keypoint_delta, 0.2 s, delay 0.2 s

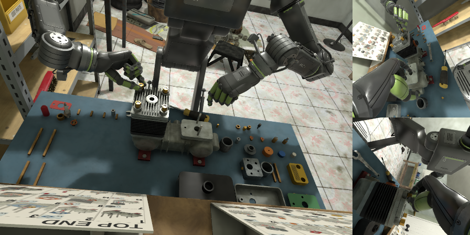R -26 443 493, 80 50 -33, 40 -5 92, 0, tips 16 43 122, 15 63 126, 7 44 69, -10 40 61, -21 40 56. L 232 481 516, 0 100 1, 95 0 30, 39, tips 15 -10 124, 15 -84 125, 7 -43 74, -10 -40 66, -21 -39 60. Base. Camera 662, 13 74 66, 98 -18 0

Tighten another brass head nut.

R511499527475500463483500458t509545465i516441450m500500496r500500497l500500498 L500499502501500500501500500t500501501i500500500m500500499r500500499l500500500
